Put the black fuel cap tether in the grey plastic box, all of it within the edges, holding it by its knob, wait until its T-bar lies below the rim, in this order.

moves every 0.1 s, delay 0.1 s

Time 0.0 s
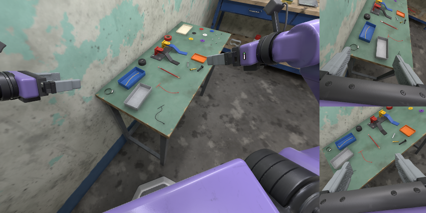C554 R552568352462560570589502546094e628587278 L426578334542555572589488457094e372556217

hold
L503501500500499500500
L508503499
L518507498499496500500
L529512496498494501500
L542517495497490502500
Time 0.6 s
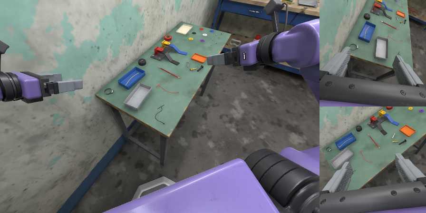C554 R552568352462560570589502546094e629587278 L429580334541556572590488459094e373554218

L552521494496488502500
L559524493495486502500
L562527492495485502493
L563528492495484501500
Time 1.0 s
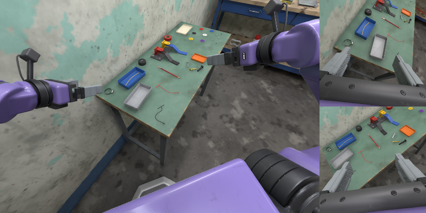C554 R552568352462560570589502546094e629587278 L443585333531560574595488470094e376546225

L563529492496484501488
L563529492496483501500
L563530493495483502485
L563531493495482502500
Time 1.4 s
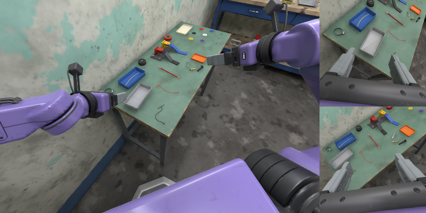C554 R552568352462560570589502546094e629587278 L465596330514565575599490490062e394528249

L562532493495482502481
L561534492494481502500
L559537492494480502486
L557540493493479502500
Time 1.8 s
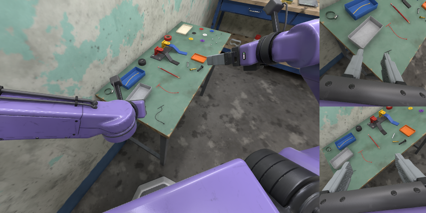C554 R552568352462560570589502546094e628587278 L484606329498570572599492511029e421525268

L554543494493478503500
L543536495494482502500e564529532
L527523496e529535528
L512511497498495501500e497540527
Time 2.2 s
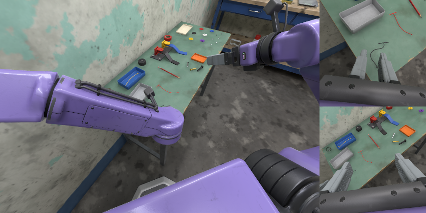C554 R552568352462560570589502546094e628587278 L500618327480574564594497533028e442533279

Le481544525
Le477547523
Le477548520
Le480548517
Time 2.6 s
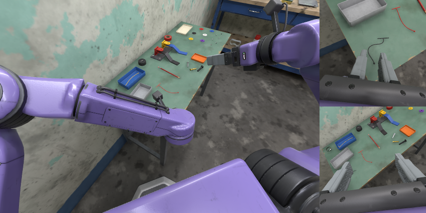C554 R552568352462560570589502546094e629587278 L502620327478575562593497536028e437546287

L500501500501499500500e484550515
L504511501499495500500e501542512
L509523501498490501500e519534510
L511527502497489502500
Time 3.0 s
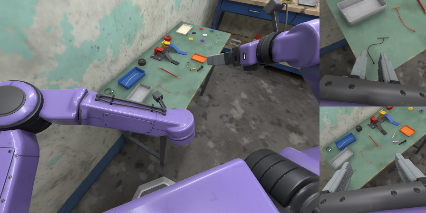C554 R552568352462560570589502546094e628587278 L502620327477575562593497537028e433558290

L508524502498492502500
L504515501499495501500
L500508501
hold
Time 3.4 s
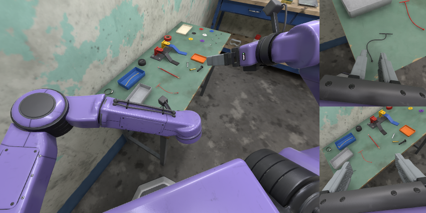C554 R552568352462560570589502546094e628587277 L505629328470576557588500547028e440565292

L500501500
hold
hold
L500504502500499500496
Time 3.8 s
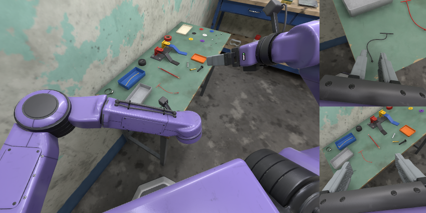C554 R552568352462560570589502546094e628587277 L505629328470576557588500547028e440565292

L500508504500498500500
L501517505499496500496
L501523505499495499500
L501524504
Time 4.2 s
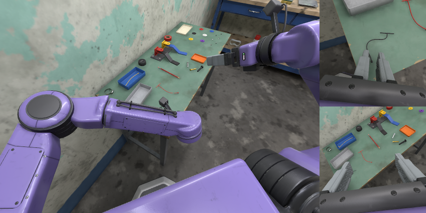C554 R552568352462560570589502546094e628587278 L505631329469577556587500549019e442567293

L500521502
L500516500
L500511500
hold
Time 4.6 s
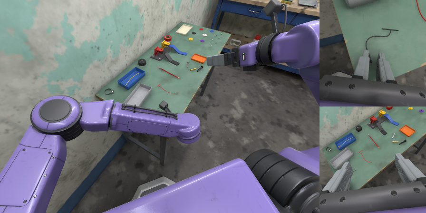C554 R552568352462560570589502546094e628587277 L505639330467577554586500552019e443572293

hold
hold
L500500499500500500496
hold
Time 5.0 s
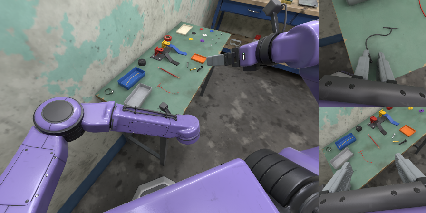C554 R552568352462560570589502546094e628587277 L505640330467577555586500552019e443572293

L500500500500500500496
hold
L500500500500500500497
hold
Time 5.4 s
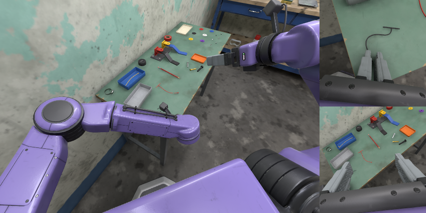C554 R552568352462560570589502546094e628587278 L505640330467577554586500552008e443572293

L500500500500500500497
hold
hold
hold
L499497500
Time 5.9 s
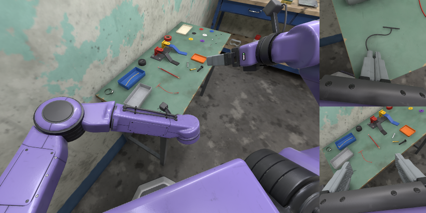C554 R552568352462560570589502546094e628587278 L505640330467577554586500552004e443572293

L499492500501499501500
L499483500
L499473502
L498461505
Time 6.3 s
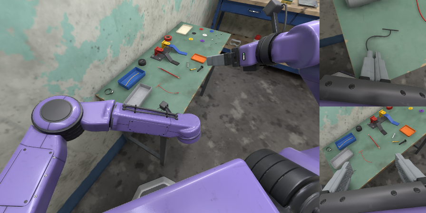C554 R552568352462560570589502546094e628587277 L505636330466576555585500552005e443570293

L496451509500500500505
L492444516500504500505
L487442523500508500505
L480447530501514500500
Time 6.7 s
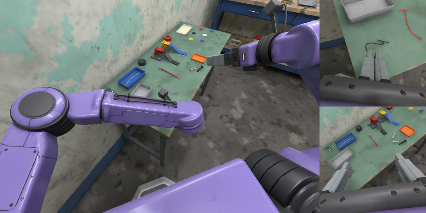C554 R552568352462560570589502546094e628587277 L503622333467577555586500551005e441563292

L474455534501519500500
L469465536501523500500
L466474537501525500500
L463483538502526500500
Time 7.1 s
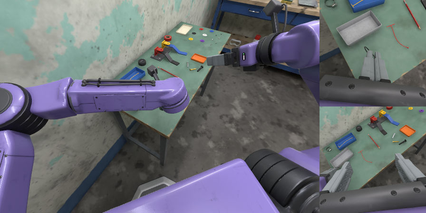C554 R552568352462560570589502546094e628587277 L496608344479576561595500532004e428557289

L461489538502526500500
L460494538502524500500
L460497536502522500500
L464499532501519500500
